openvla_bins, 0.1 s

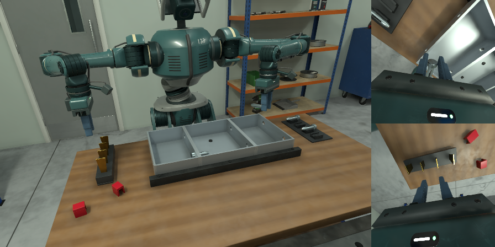R -314 20 745, 5 90 44, 25 42 -87, 30. L 328 -68 928, 7 92 38, -70 32 -64, 25. Base. Camera 489, -5 -90 -44

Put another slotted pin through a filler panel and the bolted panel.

128 128 128 128 128 128 69 109 130 125 131 151 137 32 128 128 128
